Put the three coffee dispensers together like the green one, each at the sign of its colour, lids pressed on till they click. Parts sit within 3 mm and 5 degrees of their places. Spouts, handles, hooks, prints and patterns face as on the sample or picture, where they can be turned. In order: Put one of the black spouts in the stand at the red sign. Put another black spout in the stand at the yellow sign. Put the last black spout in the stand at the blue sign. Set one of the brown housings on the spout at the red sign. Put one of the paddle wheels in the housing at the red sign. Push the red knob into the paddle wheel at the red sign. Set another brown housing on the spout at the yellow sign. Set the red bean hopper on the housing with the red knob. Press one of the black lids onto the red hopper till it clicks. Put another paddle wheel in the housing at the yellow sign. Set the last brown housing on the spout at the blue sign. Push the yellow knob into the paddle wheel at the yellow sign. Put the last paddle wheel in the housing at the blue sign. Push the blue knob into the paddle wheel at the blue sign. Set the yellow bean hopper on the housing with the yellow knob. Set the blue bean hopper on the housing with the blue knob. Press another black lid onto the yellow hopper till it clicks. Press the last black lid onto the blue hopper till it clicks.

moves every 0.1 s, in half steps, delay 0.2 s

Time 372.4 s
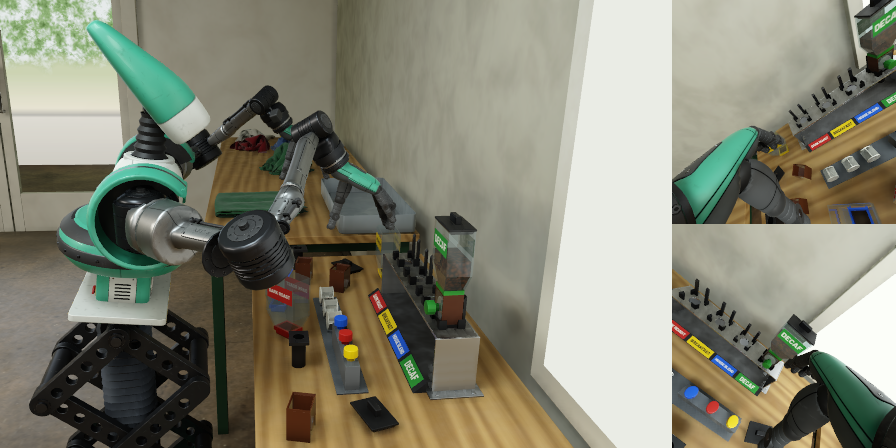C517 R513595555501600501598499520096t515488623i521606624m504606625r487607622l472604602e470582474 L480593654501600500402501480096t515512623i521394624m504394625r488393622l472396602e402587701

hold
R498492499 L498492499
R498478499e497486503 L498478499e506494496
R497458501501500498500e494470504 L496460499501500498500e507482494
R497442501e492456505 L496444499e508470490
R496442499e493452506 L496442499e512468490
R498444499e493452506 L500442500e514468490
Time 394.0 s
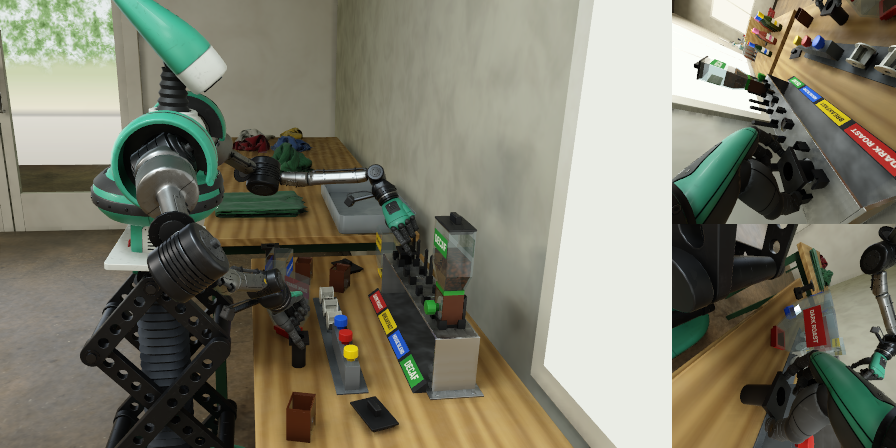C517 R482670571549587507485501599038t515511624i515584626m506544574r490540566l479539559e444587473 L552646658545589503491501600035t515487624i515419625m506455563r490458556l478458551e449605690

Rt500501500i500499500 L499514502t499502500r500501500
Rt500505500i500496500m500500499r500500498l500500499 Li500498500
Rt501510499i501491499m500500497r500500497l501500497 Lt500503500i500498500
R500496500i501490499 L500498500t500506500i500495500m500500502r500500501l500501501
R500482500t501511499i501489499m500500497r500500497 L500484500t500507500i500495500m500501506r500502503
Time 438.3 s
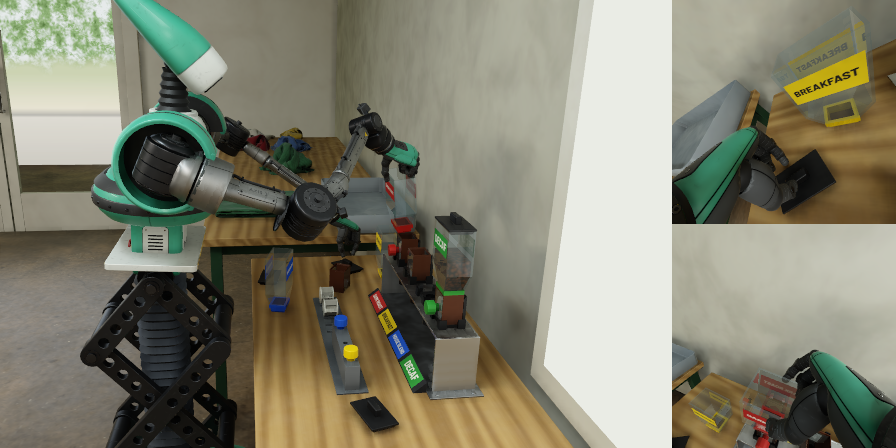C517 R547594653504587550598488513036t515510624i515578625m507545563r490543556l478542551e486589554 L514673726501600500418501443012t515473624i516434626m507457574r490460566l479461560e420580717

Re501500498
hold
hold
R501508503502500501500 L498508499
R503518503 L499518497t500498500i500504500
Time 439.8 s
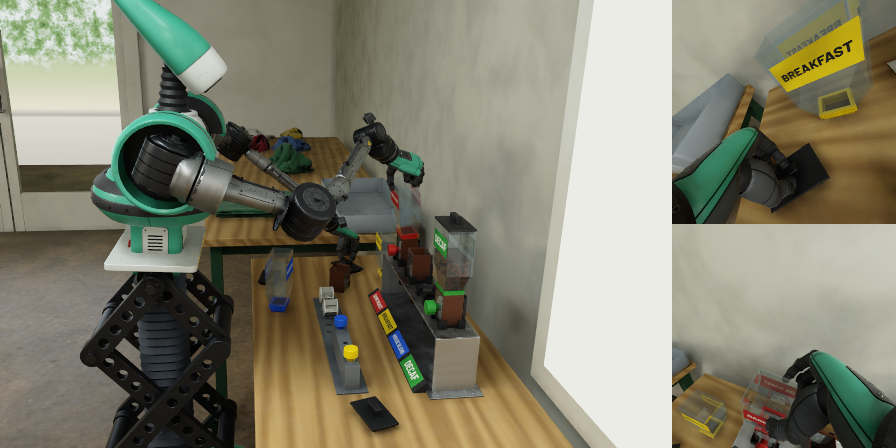C517 R549600653502588548599491512036t514510624i515578625m507545563r490543556l478542551e486587556 L514681725501600500418501443002t515467624i516443625m507457572r490460564l479461558e423583716

R515502512492500510500e501458530 Lm500500497r500500497
Lt501490497m500500497r500500497l500500498
R500498500
Lm500500497r500499497l500500498
hold
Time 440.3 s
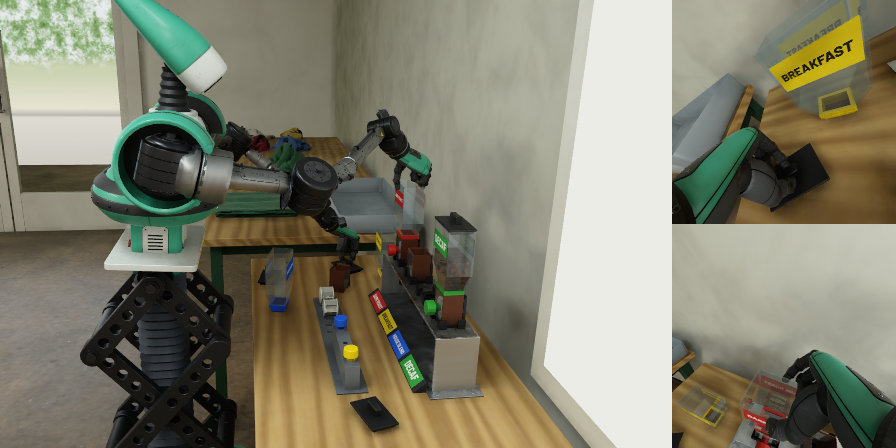C517 R553601656495590543599500512036t514510624i515578625m507545563r490543556l478542551e487579562 L513681725501600500418501443002t515467624i517443625m507457568r490460560l479460554e423583716

Rt501506500i501494499
Rt501500500i500499500 Lm500499497r500499498l500499499
Rt500499500i500501500e503492497 L498490499
Rt500498500i500502500 L499472497
R501490498t500498500i500502500 L500448496500502500500t502490497m500499499r499499499l500499499
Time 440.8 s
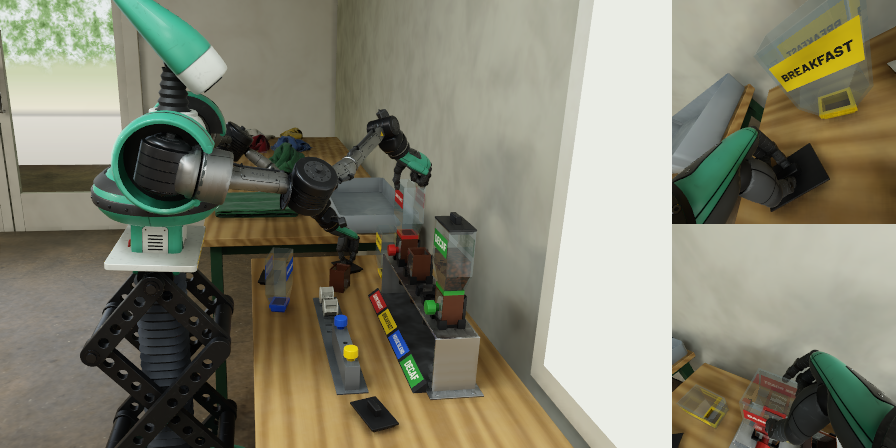C517 R553601656495590543599500512038t515509624i515580625m507545563r490543556l478542551e487578562 L513680725501600500418501443002t515467624i517443625m507456564r490458557l478459552e422583716

R498476499t500497500i500503500e507476498 L500426489500506500500
R497462497500498500500t500507500i500494500m499499512r500498510l501498508e510464491 L496406483500508500500
R492458493499494497500t500513500i500488500e513460483 L493394472500510500500
R478464485496488494500i500488500e514468467 L492390463500512500500
R459468478495480492500t500511500i500488500e516474446 L492390452499512502500
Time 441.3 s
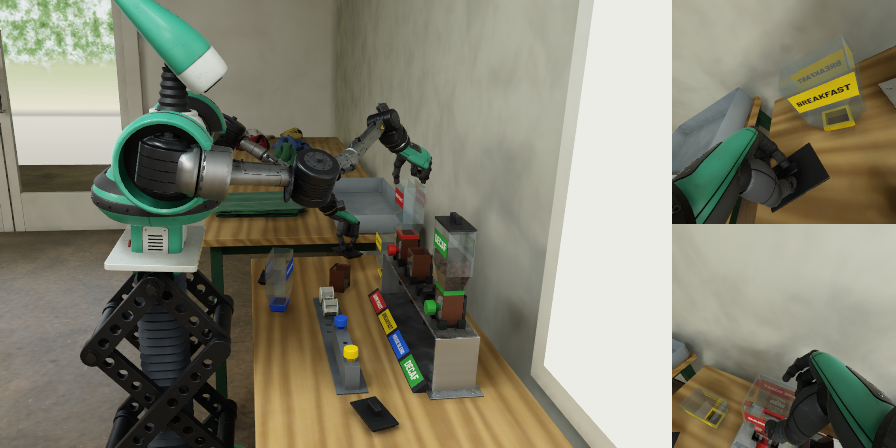C517 R552594656495590543599499513032t514513624i515576626m506543572r490540563l479539557e488572560 L513662722502600500415502447003t516467624i517443625m507455563r490458556l478458551e415575719

R441478469493472491500t500509500i500494500e516488434 L494394449499512502500
R427486466492466488500t500509500i500494500 L498394444499512502500
R417502465490464486500t500499500i500496499 L501398441500512500500
R415516466490464486500t501503499i501491498m500500499r500500499l500500499 L505398436498512499500
R416532467490464488500t500503500i500499500m501500500r500499500l500499500 L506402434497512501500
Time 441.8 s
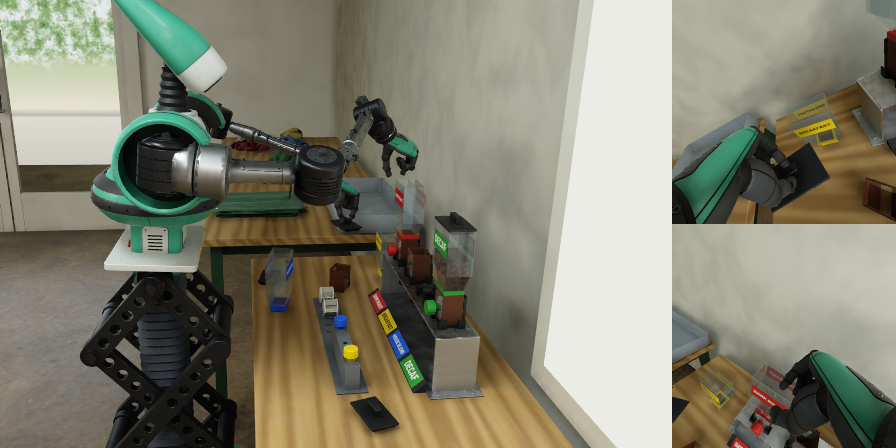C517 R538589649495593536593491536013t515526624i515564626m506544574r490541566l479539559e492570544 L511635709501600501410502456003t516467624i517443625m507455563r490458556l478458551e408568721

R421542471490464488500 L511404431499512502500
R429552473490462486500t500503501r500500501l500500501 L516406429500512500500
R434560477490462486500t500502499i500497499 L523408427500512500500
R439568479490464486500t500502500i500501500m499500500 L529412428500512500500e558490494
R445574482492464488500i500501500 L536416428499512502500
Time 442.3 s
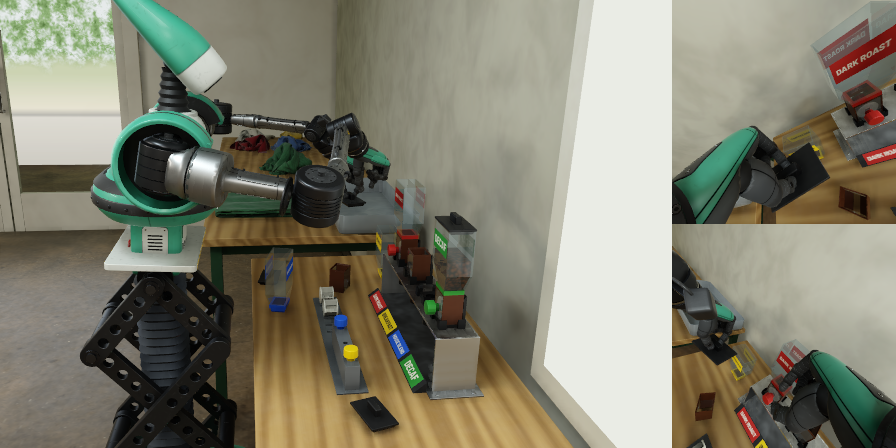C517 R519600642498596527576484563008t515530624i515562625m507544574r490540566l478539560e491578531 L514612692502600500406502466003t516467624i517443625m507455563r490458556l478458551e412567720

R451578484492464488500 L542418428500512500500
R456580486490464486500 L549424426499512502500
R461584490490464486500 L560430426500512500500
R466586489490464486500 L569436430500510500500
R471588491490464486500 L578448433500510500500
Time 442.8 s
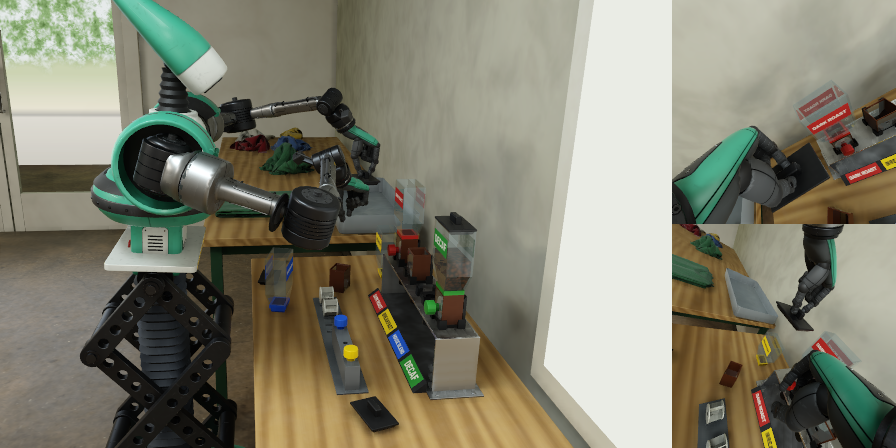C517 R507620638503598518550482585007t515531624i516562625m506544574r490540566l478539560e488586524 L525592674501600500403501476003t516467624i517443625m507455563r490458556l478458551e432564716

R476590491490464486500 L588458437498512499500
R479592494492464486500e493516497 L591478446499512497500
R482590496492464486500e495512502 L586498459501510498500
R484590496490466486500e496512509 L566516473501506498500
R486592497490466486500e498514516 L541526488501504498500
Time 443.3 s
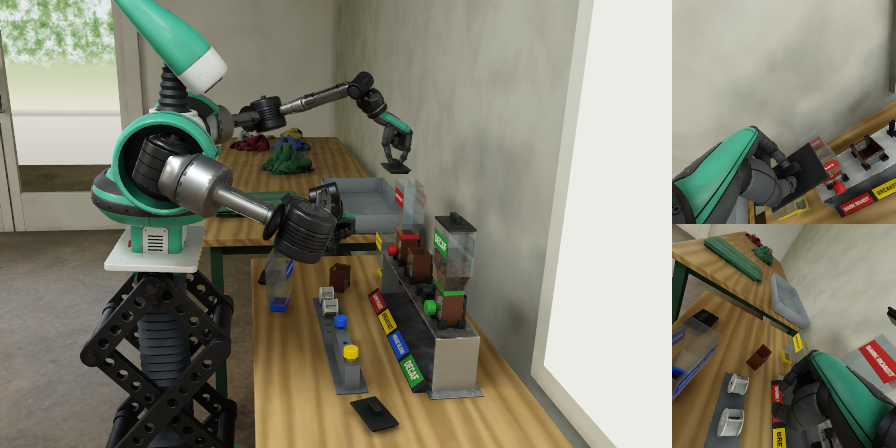C517 R502643636511599513520485597007t515531624i516563625m506544574r490540566l478539560e486591522 L546583660500600500401500485003t516467624i517443625m507455563r490458556l478458551e454561702

R490588498492466486500e499512519 L518524496
R493578502494470487500e500510522
R496564500495476490500 L500502500
R496548499496484494500
R499528497497490497500
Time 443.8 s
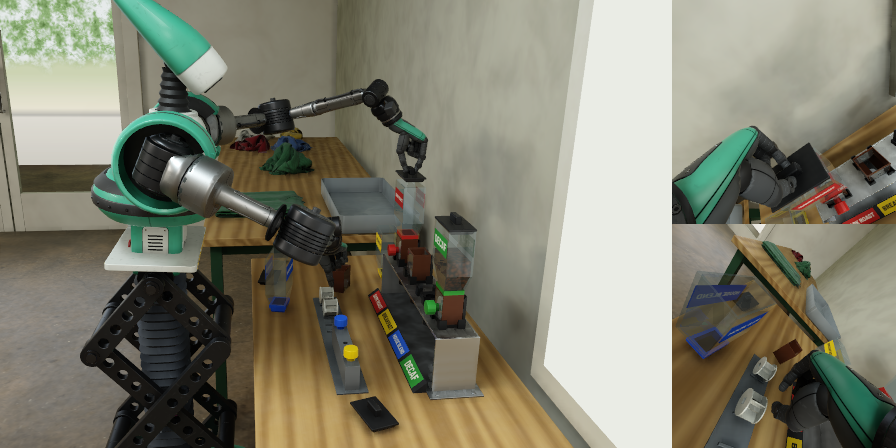C517 R500664636519598510492492599007t515531624i516563625m506544574r490540566l478539560e485594527 L551587658501600500401501487003t516467624i517443625m507455563r490458556l478458551e457562699

hold
hold
hold
hold
R500500500 L502506501t502487496i501511496r500499500
L504514500499500502500t503483494i502515494
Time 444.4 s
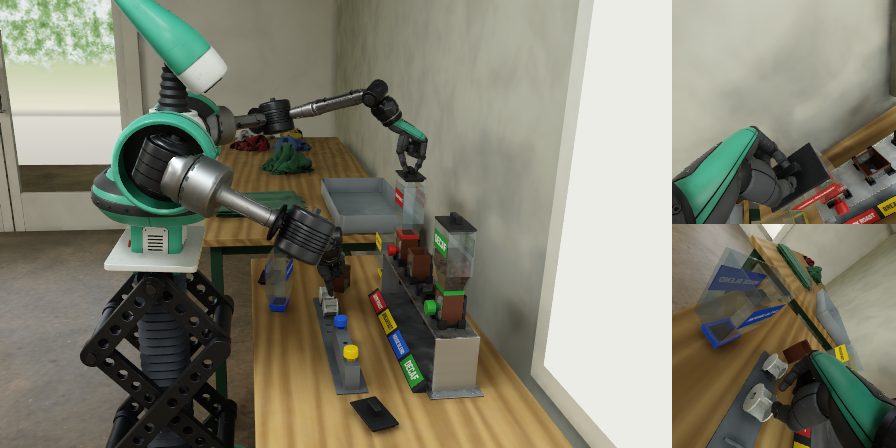C517 R499667635520598509487493599007t515531624i516563625m506544574r490540566l478539560e485594528 L551587658501600500401501487003t516467624i517443625m507455563r490458556l478458551e457562699

L503522499
L500524500i503516494
L498526499
L498524499
L500526500
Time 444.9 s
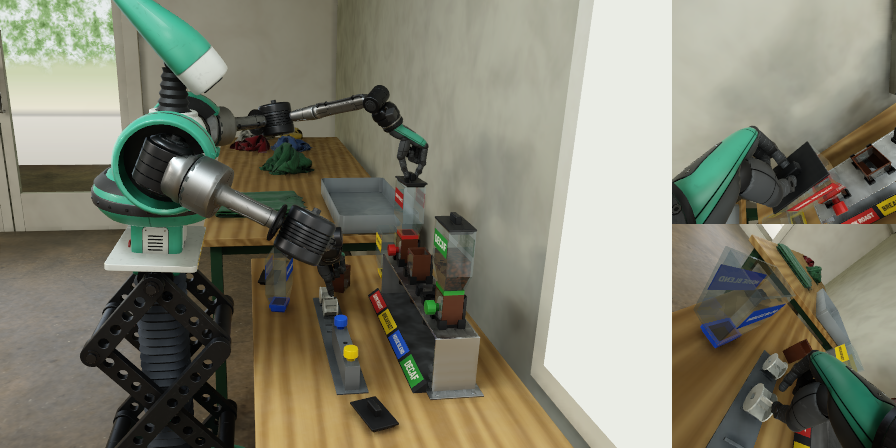C517 R500667635520598509487493599007t515531624i516563625m506544574r490540566l478539560e485594529 L552592658500600500401500487002t517466624i517443625m507455563r490457556l478458551e457564699

L499534502
L499534502
L500532500t500484495i502517493
L502522501
L501510503
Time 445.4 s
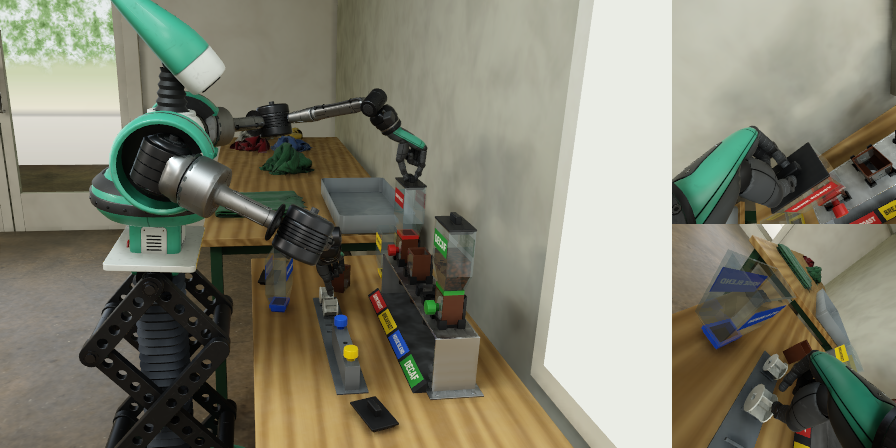C517 R499667635520598509487493599007t515531624i516563625m506544574r490540566l478539560e485594529 L552593657503600499401503487002t516467624i516443625m507455563r490457556l478458551e456565700

R504500501 L501500503e503490497
L499492502
L499490502
hold
hold
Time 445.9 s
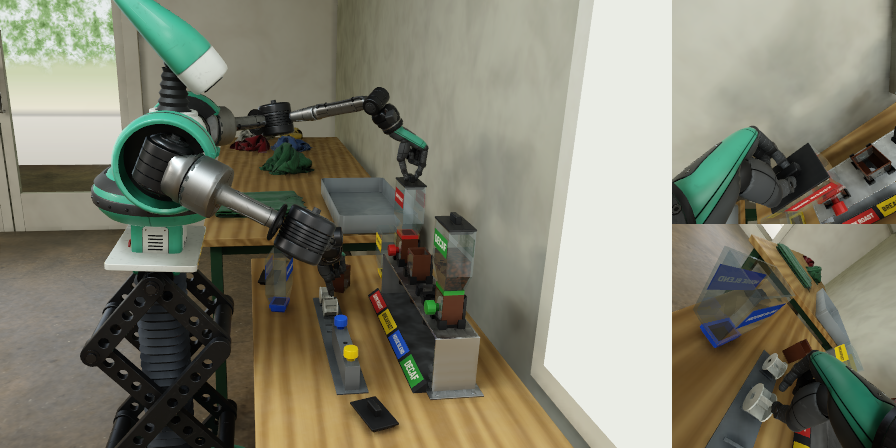C517 R500667635520598509487493599007t515531624i516563625m506544574r490540566l478539560e485594529 L552592658500600500401500487003t516467624i516444625m507455563r490457556l478458551e457564700

hold
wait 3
L498496499
hold
hold
hold
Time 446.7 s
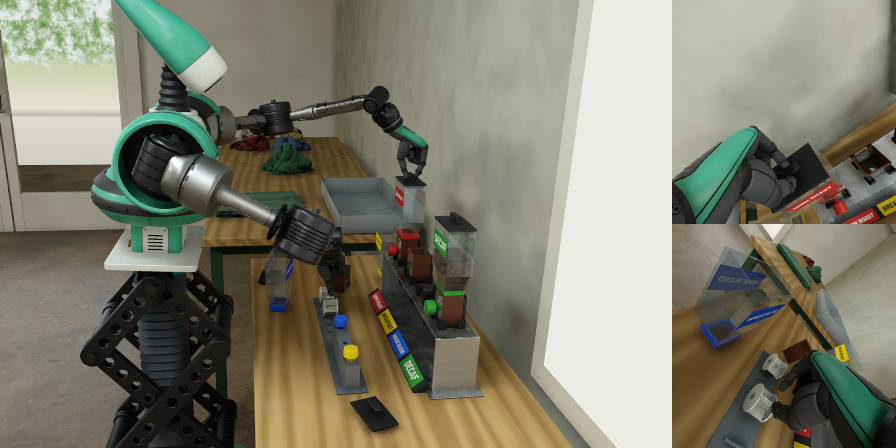C517 R500667635520598509487493599007t515531624i516563625m506544574r490540566l478539560e485594529 L552592658500600500401500487003t516467624i516444625m507455563r490457556l478458551e457563699

R500508500501500498500 L500500500t502485495i503515494
R501518498t500503500i500498500 L500504500t501490497i502511496
R499528497t500505500i500496500 Lt500496499i500504499
R499528497501498498500t500505500i500496500 Lt500501500i499500500
R498524499t500505500i500496500 Lt500501500i500499500
R500518500t500505500i501496500 Lt500502500i500498500
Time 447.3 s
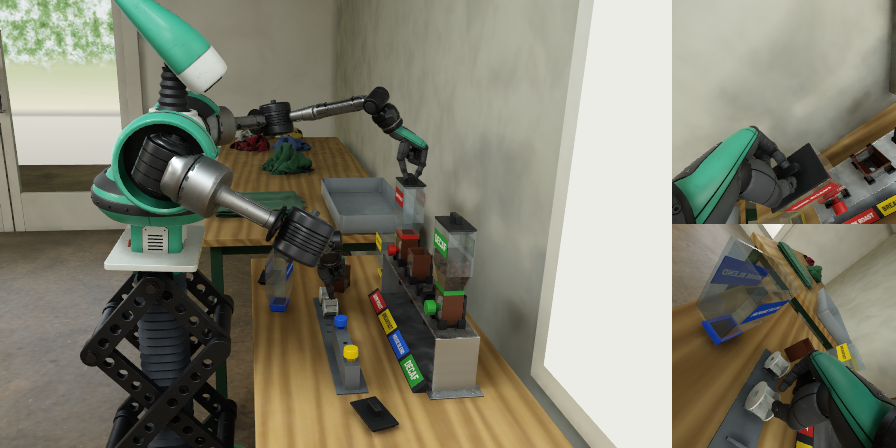C517 R500671635520597509487493599003t515534625i516560625m506544574r490540566l478539560e484596529 L552592658500600500401500487004t516468624i516443626m507455563r490457556l478458551e457564699

R500512500t500505500i501495500 Lt500502500i500498500
Rt500505500i501495500 L500496500t500504500i499494500m500500502r500501501l500501501
Rt500504500i500495500 L500482500i499494500m500499504r500500503
Rt500504499i500497499 L498466499t499501500i499496500m500501504r500502506l501502505
Rt501507497i501494497m500500497r500500497l501500498 L489458500500502500500t500505500i500493500m499502507r500501503l501501504
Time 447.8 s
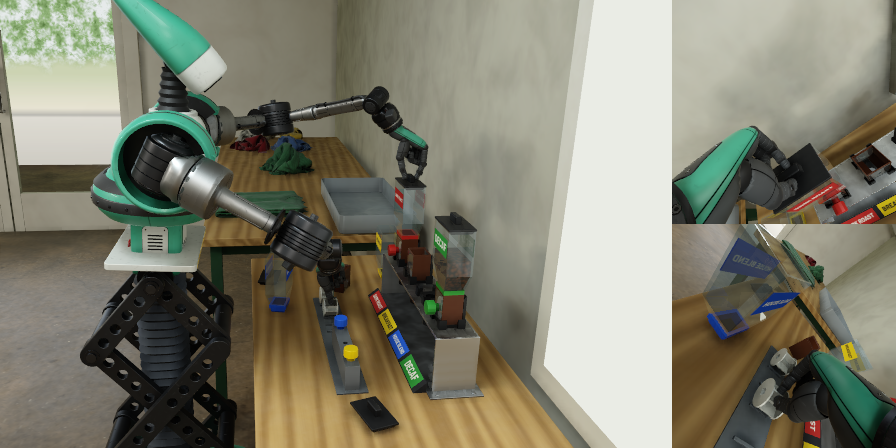C517 R500675635521597510486493599000t515540625i517555626m506544574r490540566l478539560e484597530 L552592658500600500401500487010t515472624i515438626m507455564r490457557l478459551e457563699

R500498500i501494497l501500497 L476462502500504500500t500510500i500489500m499501504r500503504
R500482500i501496498m500500497r500500497 L452472508500506500500t500515500i500485500m500499504r500501505l501501503
R503460499i501498498m501500497r500500497l500500497 L429484514500510500500t500516500i500484500m500500502
R517434496m501500497r500500497 L409506521500514500500t500510500m500500502r500500502l501501502
R531418492 L401530531500516500500m500501503r500500501l500500502e411510561
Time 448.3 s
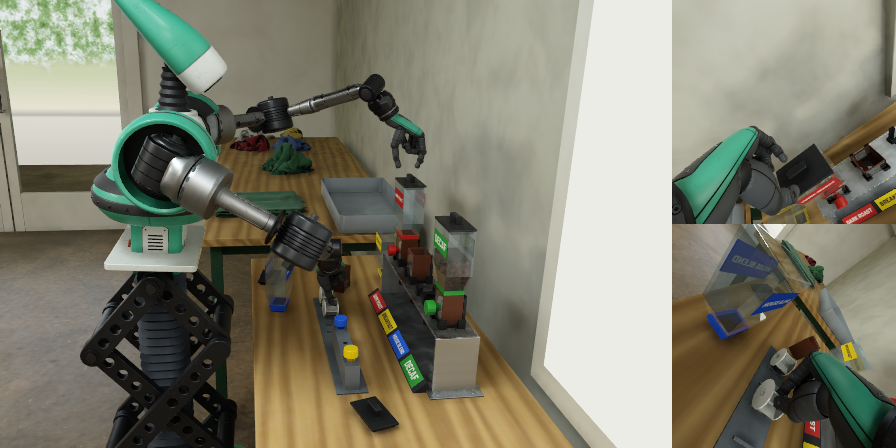C517 R500673635521597510486493599000t515539625i517552626m506544571r490540563l479539557e484596529 L546583658501600500401501490030t515484624i515423626m506455571r490460564l479461557e452562704

R547404490i501494497m500500497r500501498l500501498 L405556537499516502500
R558400488497500501500 L414574541499516502500
R568400485496502500500 L430588540499518502500
R572404484496502500500t501505499i500494498m500501498r500501498l500501499 L440594540499518502500
R577406484496500500500e513452500 L449600539499518502500
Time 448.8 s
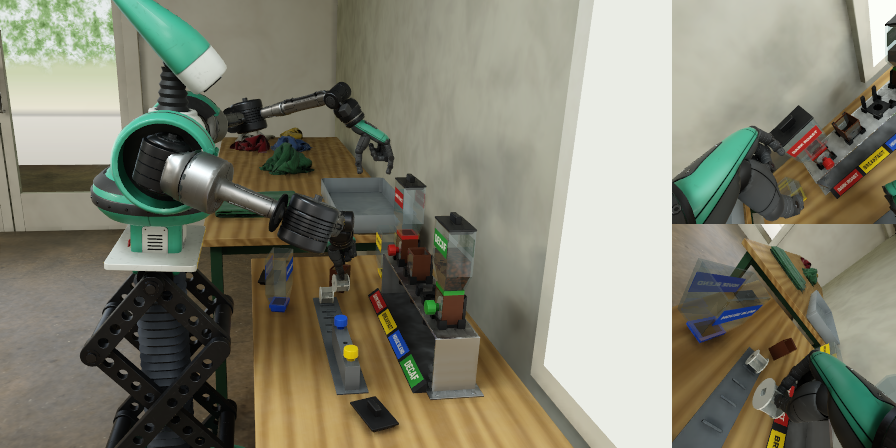C517 R510651633521597509487493599000t515542624i517555625m507544567r490541560l479540554e488584525 L523595667501600500400501503041t515492624i515415626m506456574r490460566l479461559e428566717

R578408486496500500500e512454509 L454604536500516500500
R584412487496500500500e510458514 L461608537500516500500
R588418486496500499500 L468610535500516500500
R597430487494500498500 L473612533500516500500
R600442490 L478612530500516500500
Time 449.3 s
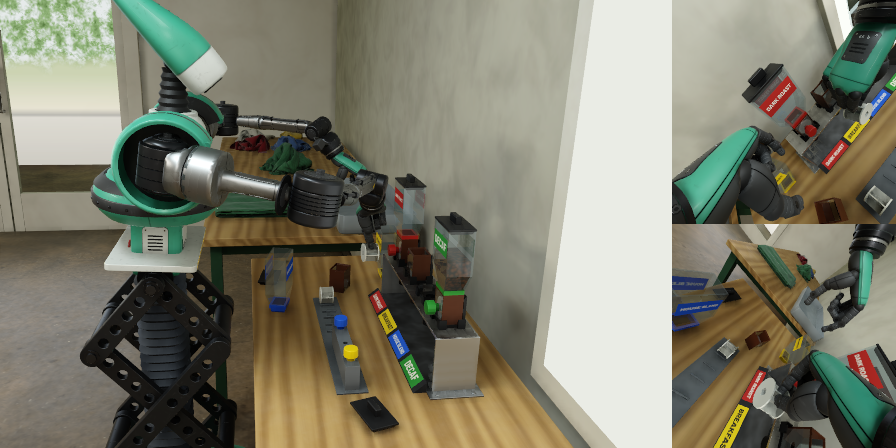C517 R529628629521598506487497599000t515542624i516555625m507545565r490542558l478541553e491573527 L512620676501600500402501518041t515492624i515415626m506456574r490460566l479461559e412568720

R599466492496500500500 L482612530500516500500
R588488494 L485612524500516500500
R563510498 L489604517500516500500
R539520500 L493590512500514500500
R517516500 L498566506500510500500
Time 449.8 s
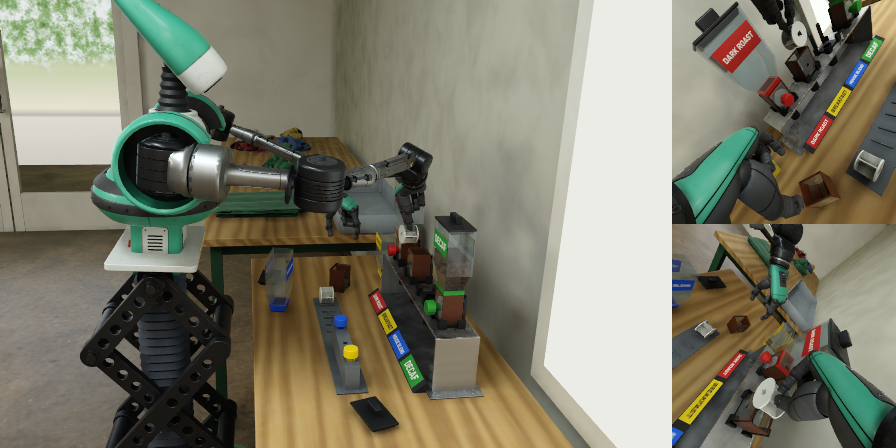C517 R552619626520598503487499599000t515542624i516555625m507545565r490542558l478541553e492572542 L507649683501600500405501531041t515492624i515415626m506456574r490460566l479461559e411572720

R506506500 L497546501500506500500
L500522500
hold
hold
hold
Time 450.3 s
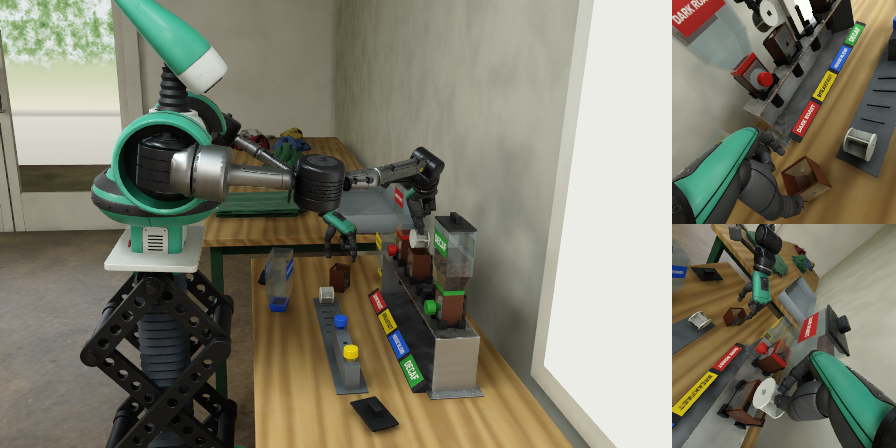C517 R555621626520598503487500599000t515542624i516555625m507545565r490542558l478541553e492573544 L507662684501600500407501538041t515492624i515415626m506456574r490460566l479461559e414575719

R499502497503504499500
R499504497505506498500
R500506496508508496500
R500504496508508496500
R500506494507508498500
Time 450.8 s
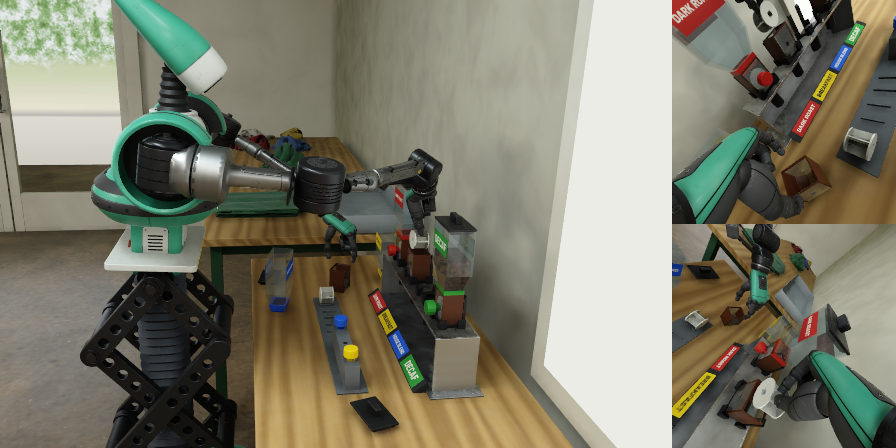C517 R555622626522597505490497599000t515542624i516555625m507545565r490542558l478541553e492574541 L507662684501600500407501537041t515492624i515415626m506456574r490460566l479461559e414575719

R500508496507506498500
R501518498e500504489
R500530500503502499500 L498502499
R500544500 L498512499501498498500
R500552500 L499524497t500496500i500502500e511502498
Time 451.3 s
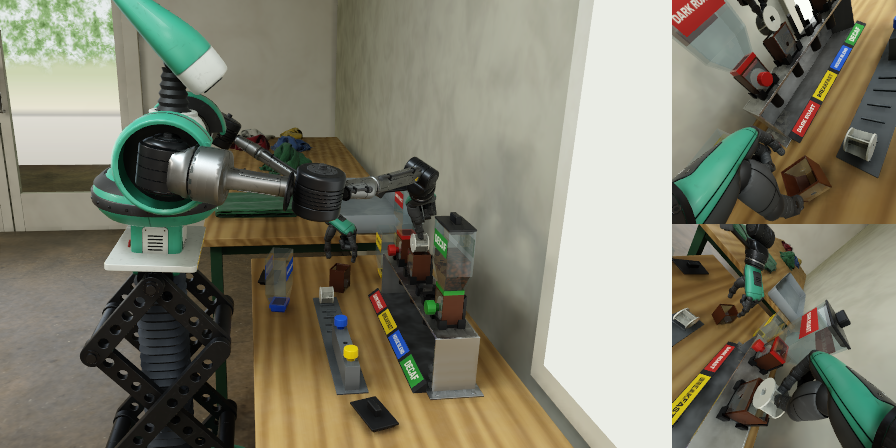C517 R556626626524597508495493600000t515542624i516555625m507545565r490542558l478541553e491575537 L507662684501600500407501537041t515492624i515415626m506456574r490460566l479461559e414576719

R500552500 L499532497t500494500i500504500
R502544501 L501532498
R500534500 L498532499500498500500t500496500i500504500
R500522500t501503499i501495499 L500524500t500497500i500504500
R498512499t500501500i500498500 L499512502t500497500i500505500
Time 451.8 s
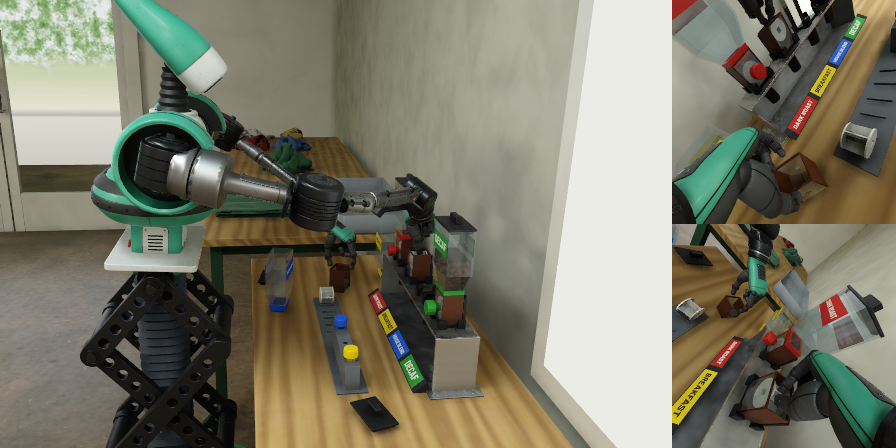C517 R556637626524597508495493600000t515542624i516555625m507545565r490542558l478541553e490581539 L507669684501600500407501536033t515486624i515419626m506456574r490460566l479461559e417577719

Rt500499500i500501500 L498504499t500497500i500505500
R500498500t500499500 Lt500496500i500506500
Rt500498500i500502500 Lt500496500i500506500
Rt500498500i499503500 Lt500499500i500503500
Rt500498500 Lt500494499i500506499m500500498r500500498l500499498
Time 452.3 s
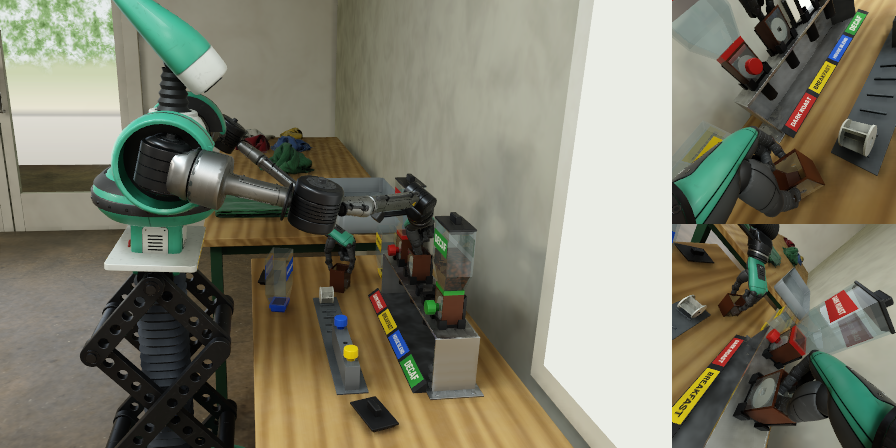C517 R556639626524597508495493600000t515540625i516556626m507545565r490542558l478541553e490582539 L507671684502600500407501536027t515483625i515425626m506456574r490460566l479461559e417578718

Rt500497500i500501500m500500501r500500501l500500501 Lm500500497r500500497l501500497
Rt500497500m500500502r500499502 Lt501491499i501508499m500500497l501500497
Rt500496500l500500502 Lm500500497r500500497l501499498
Rm500500502r500500502 Lm500500497r500500497l500500498
Rt500496500 Lt500493499m500500497l500500498
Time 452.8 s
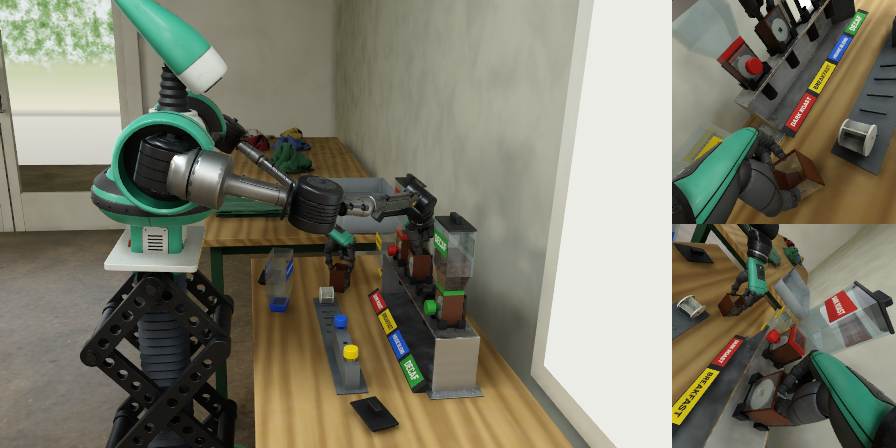C517 R556639626524597508495493600000t515538624i516557625m507545567r490541560l478541554e490582540 L507671684502600500407501536026t515482624i515426626m506456571r490460563l479461556e417578719

R500498500r500500501l500499501 Lm500500497r500499497l500499498
R500488500t500495501m500499501
R501476498 L500498500m500499498l500499499
R499468497t500496501l501500500 L501486498
R497466497t500498500i499503500m500500502r500500502l501500501 L503470493m500500499r500499499
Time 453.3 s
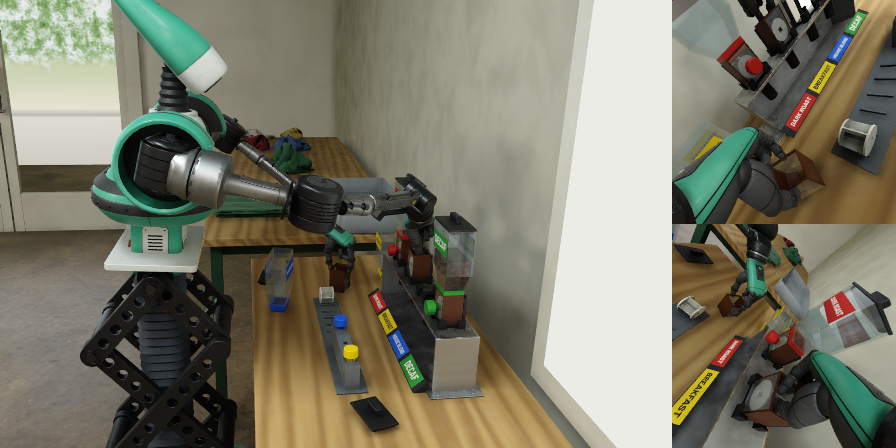C517 R556637626524597508495493600002t515534624i516558626m507544569r490541561l478540556e490581539 L507671684502600500407501536026t515483624i515426626m506456567r490459559l479459553e417578719

R490468492t500493500i499509500l500500502 L511458476500498500500
R483472483t500488500i499514500m500500502 L519454456500494500500
R468478465497496501500t500486500i499516500m499500502r500500502l500500502 L528450431500490500500
R455484445497492503500m499500502e496486426 L533444416500486500500
R443492425495484507500i500505500m500500502r500500502e487490414 L540440406500484500500
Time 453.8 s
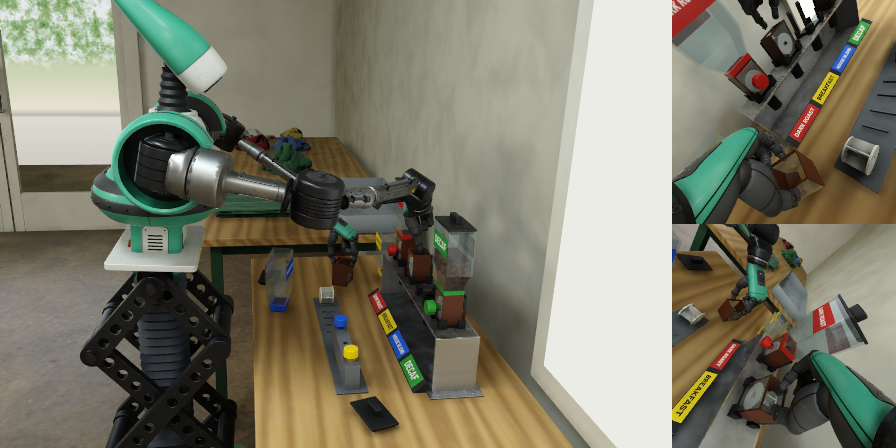C517 R553630622524597508494493600020t515523625i515571626m507544571r490541563l478540558e491578532 L510661676501600500405501532026t515483624i515426626m506456566r490458558l478459553e418577718

R436504410495480509500m500500502l500499501e479498409 L541440402500482500500
R433514405495476509500r500499501e472506410 L542442400500482500500
R434522403494476511500e469510418 L540446400500482500500
R438530402494476511500m500500501l501500500e466512425 L542448400501484498500
R443536402494476511500e465510434 L543448401501484498500
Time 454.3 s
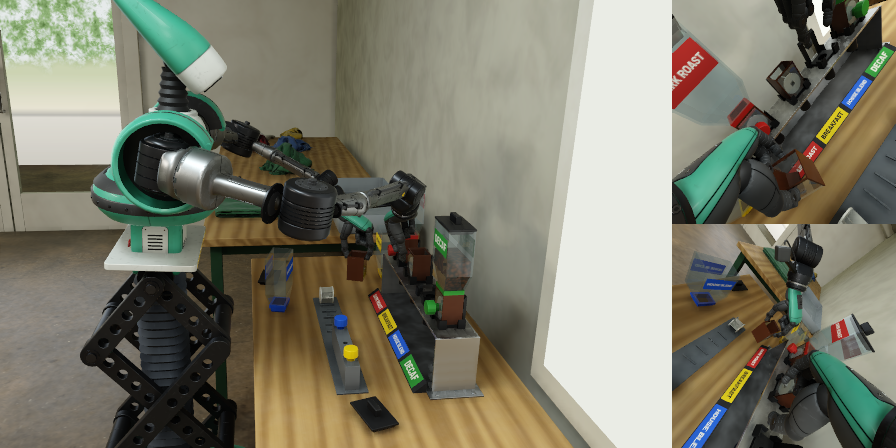C517 R537631601518598507478497598028t515517624i515576626m506544574r491540566l478539559e485578510 L520647652501600500402501518026t515483624i515426626m506456566r490458558l478459553e433582713

R445542402494474511500 L546450400500482500500
R444544404494474511500 L546452400500482500500
R448550406492474510500 L548454400500482500500e586504423
R450552405492476510500 L550456401500484500500e583496416
R452556405494476511500 L552458400500484500500e579492408
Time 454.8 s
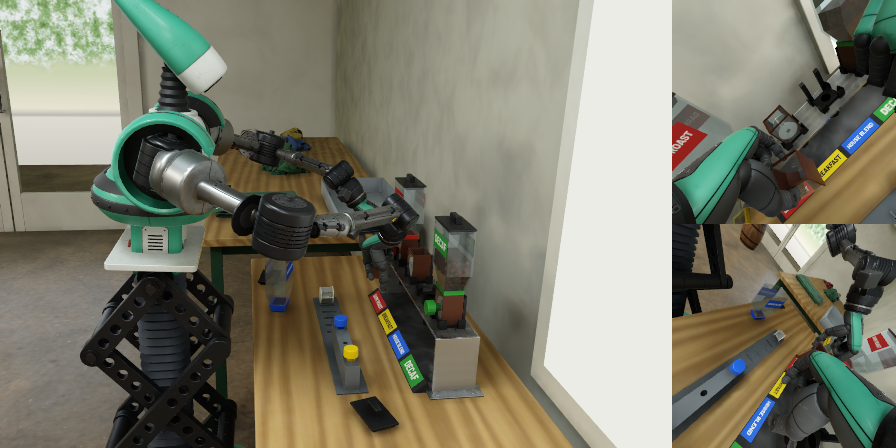C517 R523641577510599505458500591028t515517624i515576626m506544574r491540566l479539559e476580495 L531635628501600500400501503026t515483624i515426626m506456566r490458558l478459553e454586697

R455558408495476509500 L556460401501484498500e572492399
R462556419495478509500 L562466404501484498500e564490392
R468548432493482506500 L566472409499484497500e555484388
R476538450496488505500 L569486425498490499500
R485526467 L568496444
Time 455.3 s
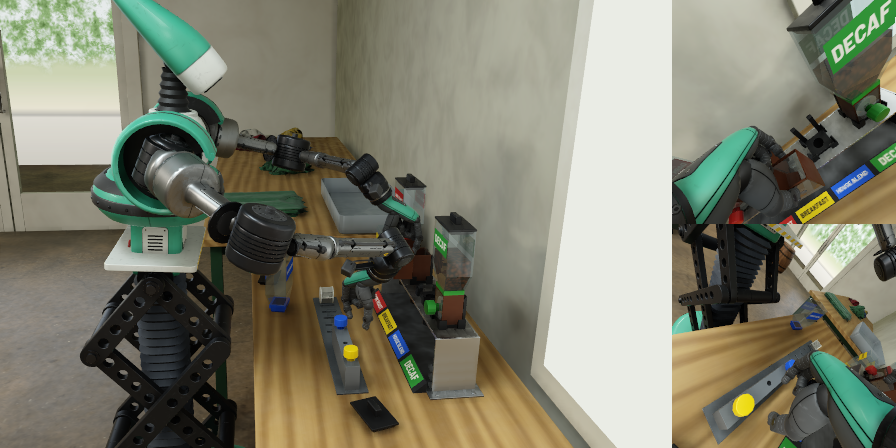C517 R513655556502600501442500581028t515517624i515576626m506544574r491540566l479539559e468583487 L546626603501600500401501489026t515483624i515426626m506456566r490458558l478459553e472583672

R494514483499498502500 L556506470
R498506495 L541512488501500498500
R499500502 L523510500
hold
hold
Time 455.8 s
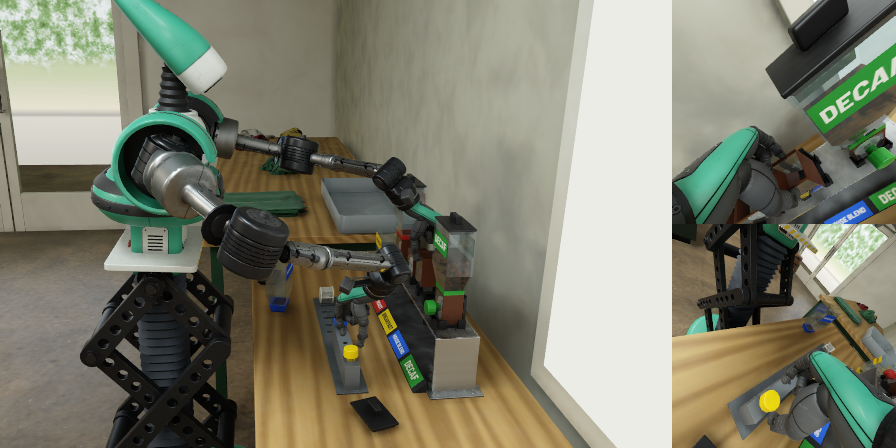C517 R511658551501600500440500580028t515517624i515576626m506544574r491540566l479539559e467583486 L558627595501600500401501487026t515483624i515426626m506456566r490458558l478459553e476581657

hold
hold
hold
hold
L499500502
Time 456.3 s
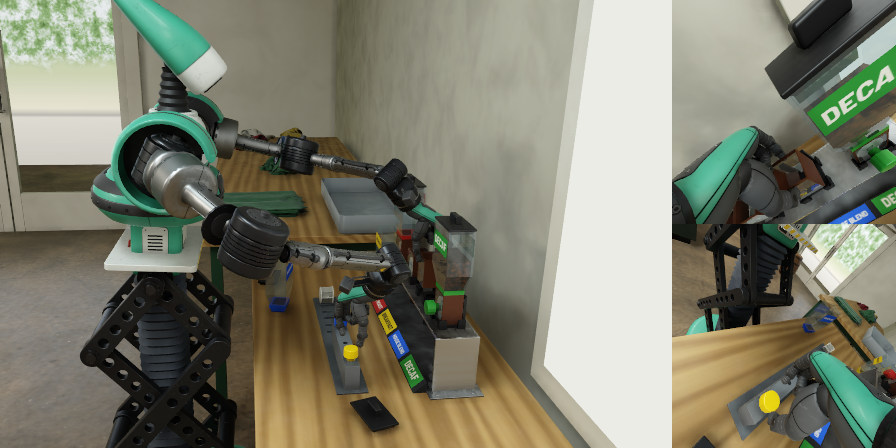C517 R511658551501600500440500580028t515517624i515576626m506544574r491540566l479539559e467583486 L558627595501600500401501487026t515483624i515426626m506456566r490458558l478459553e476582657

hold
hold
hold
R500510500 L507510503498498499500t502489499i501511498m500500499r500499499l500499499
R498522499498498499500t500503500i500496500 L514522503t502488498i501512497m500499498r500499498l500499498
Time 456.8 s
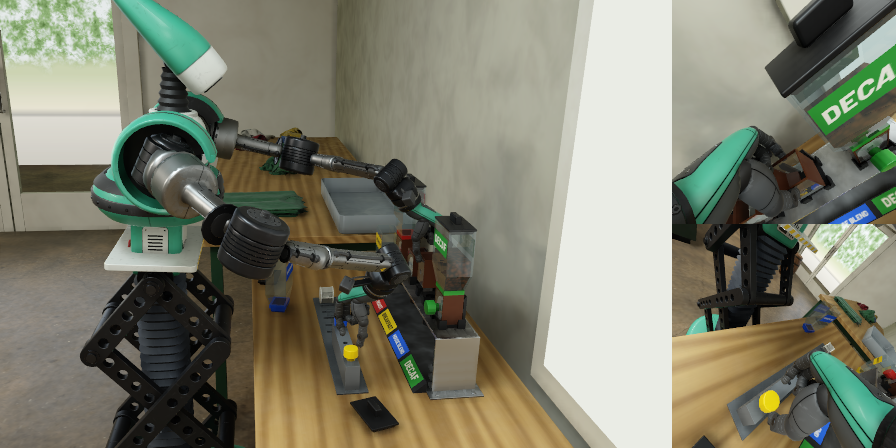C517 R511658551501600500440500580028t515517624i515576626m506544574r491540566l479539559e467583486 L558627595501600500401501487026t515483624i515426626m506456566r490458558l478459553e476582657

R498530499t500505500i500494500 L512532502t501487498
R500530500t500505500i500494500 L504534500t500490499i500509499
R500528500t500505500i500494500 L500530500t500497500i500503500m500501501r500500501l500500501
R500522500t500504500i500494500 L500522500t500501500i500499500
R500512500t500504500i500494500 Li501499500
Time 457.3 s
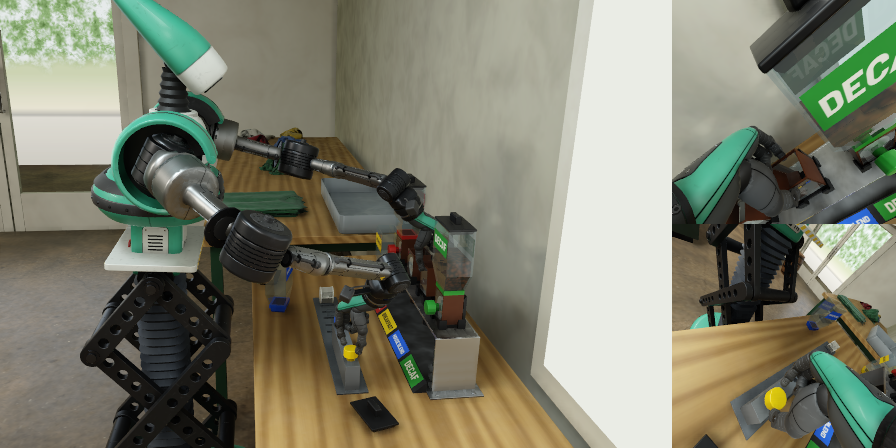C517 R511665551501600499439501579019t515522624i515570626m506544574r491540566l479539559e468586487 L560634596501600499401501486027t515483625i515426626m506455564r490457557l478458552e475585655

Rt500501500i500498500 L500504500t500502500i500498500
Rt501505499i501495499m500500499 Lt500502500i500498500
Rt501509498i501490497m500500497r500500498l500500498 L499498502t500506500i500493500m500500502r500501501l500501501
Rt501511497i501488496r500500497 L500482500t500505500m500500505r500502504
R498496499i501489497m500500497l501500497 L497464501t500495500i500505500m500500509r500502508l501502507
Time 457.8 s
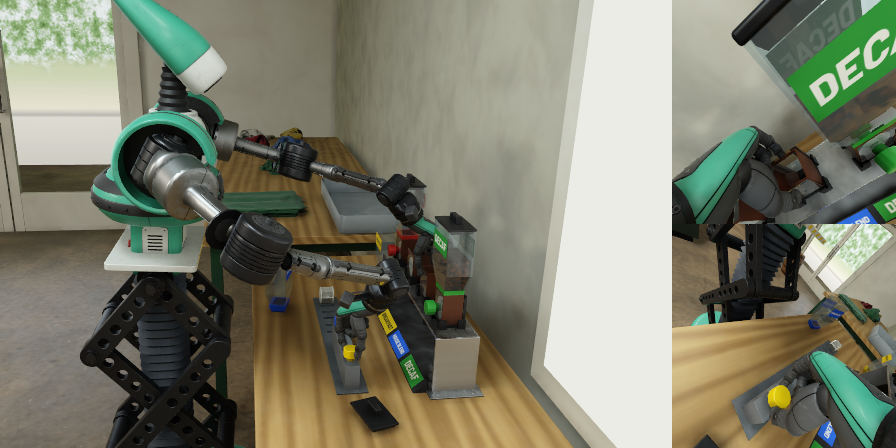C517 R511666551501600500439501579016t515524624i515567626m506544573r491540565l479539559e468587488 L560636596501600499401501486032t515486625i515422626m506456565r490458558l478459553e475585655

R498482499t501512497i502489497m500500497r500500497 L490458503500504500500t500487500i500512500
R500462500m500500497r500500497l501500498 L482464508500508500500l501501505e498484533
R499442502m500500497l500500498 L464468516501518498500t500488500i500512500
R499432502m500500497r499500497l500500498e497470486 L446470531501526496500t500491500i500507500
R500432504501500498500e495468485 L427474545502532494500t500496500i500506500
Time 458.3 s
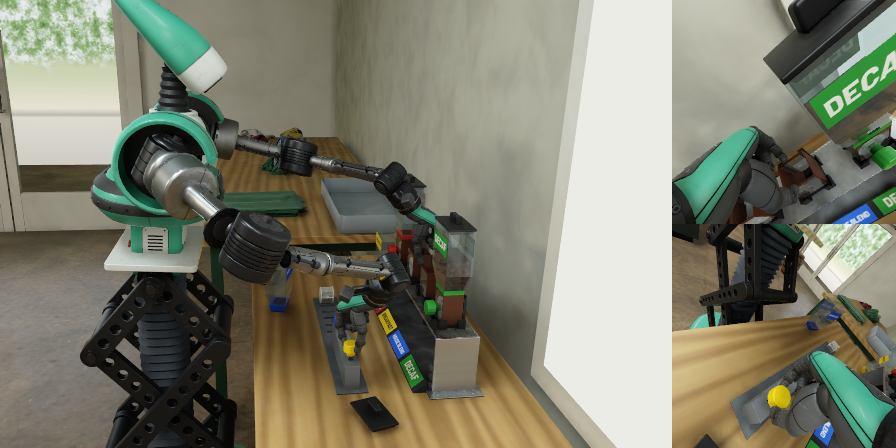C517 R511660551501600500439501579015t515525624i516566625m506544568r491540561l479539555e467584486 L557628597502600499400502492017t515476625i515431626m507456574r490460566l479461560e475582661

R498436510501500492500m500500497r500501497l500501498 L420476555502538494500t500499499i500504499
R488448526503500482500 L417480563504540495500t500498500i500501500
R479458545503500474500m500500497r500501498l500501498 L417486567504542495500t500498500
R466470562504500465500 L418492570504542495500
R456480573506500462500 L420498572503542497500
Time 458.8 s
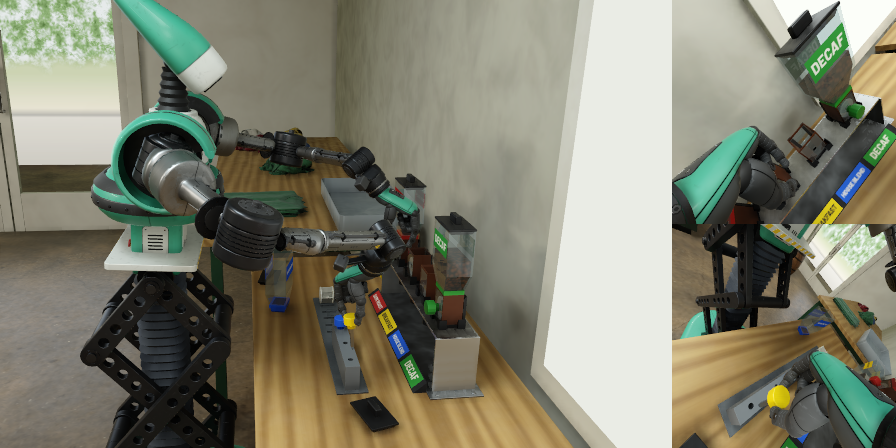C517 R509646556513599501440507579015t515525624i516566625m506544564r491541557l479540552e464578482 L538622611508600501403508523008t515470625i515437626m507456574r490460566l479461560e463582688

R449490579507500460500m500501499r499502499l500501499 L423504576501540496500
R449496579507500460500 L424510576502540494500e402478585
R453498581507498460500 L426518577502542494500
R455502581507498460500e520516520 L429524576504542495500
R460504583507500460500 L431534575504542495500
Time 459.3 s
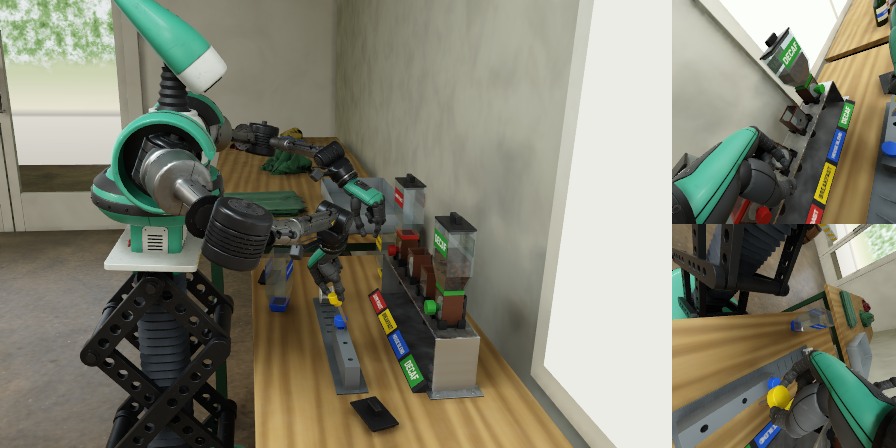C517 R499643575545589505445524580016t515525624i516566625m506545563r490542556l478542551e462579480 L519624629514599500418512555008t515469625i515437626m507456574r490460566l479461560e440578710

R466506585507500460500 L434544574504542495500
R476508587507500460500 L440556569502542494500
R489510588507500458500 L448566566502540494500
R506512586505500457500 L455576558502540494500
R522512583505500457500 L460584551504540495500
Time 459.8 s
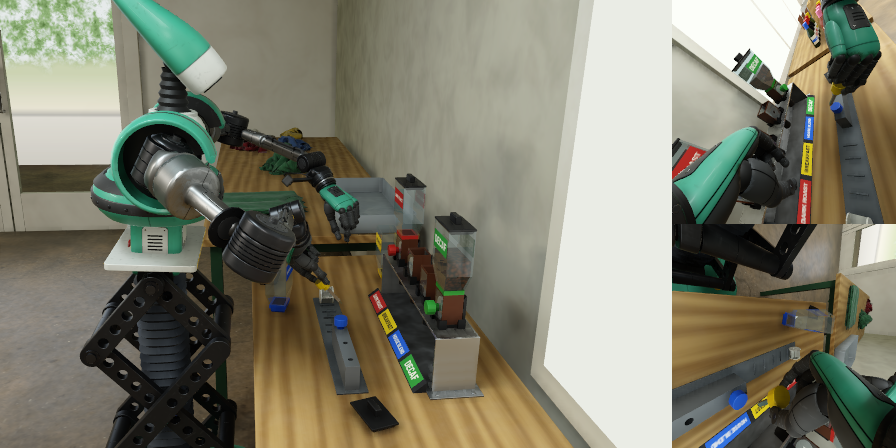C517 R493644597573568509455537581016t515525624i516566625m506545562r490542556l478542551e470590492 L504635646519598497443513581008t515469625i515437626m507456574r490460566l479461560e418574719

R540512575505500459500 L468592539504542495500
R555514565505500459500 L476596530505540493500
R570514552505500459500e509528550 L487590518503538493500
R580512543505500457500e506522541 L491578514502532494500
R586510532505500457500 L495558507501526496500
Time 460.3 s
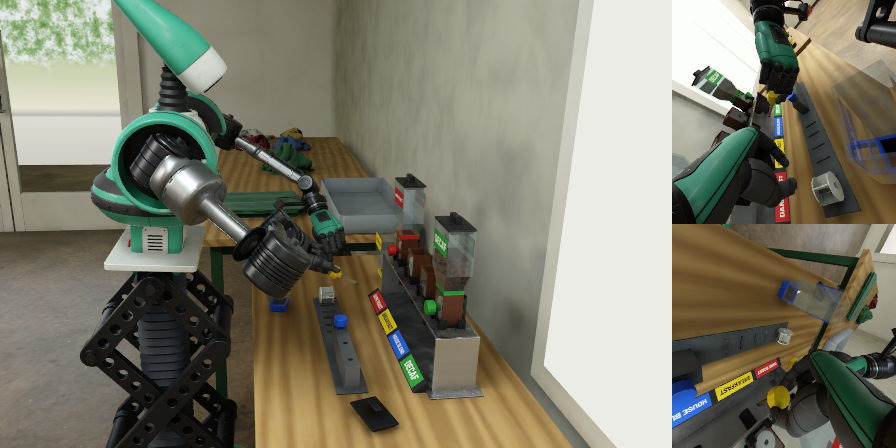C517 R504646616591539511470546583016t515525624i516566625m506545562r490542556l478542551e475602509 L497658656522597493473513595008t515469625i515437626m507456574r490460566l479461560e416578719

R586512526505500459500 L497540501503518497500
R582508516503500463500 L500520500
R571508510504500467500
R556506504503500475500 L498500499500500500500
R540504502501500481500
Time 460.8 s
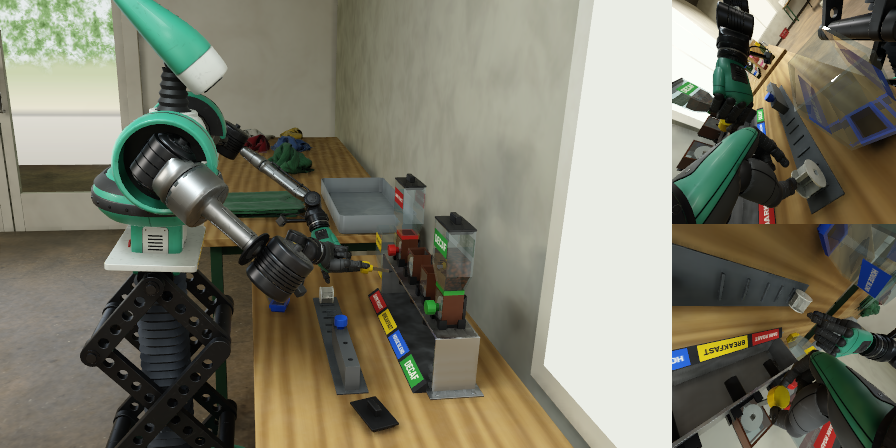C517 R523646622599507512486550585016t515525624i516566625m506545562r490542556l478542551e474607516 L497667657523597492486512598008t515469625i515437626m507456574r490460566l479461560e419582717

R523502500
hold
hold
hold
R503500499496500499500
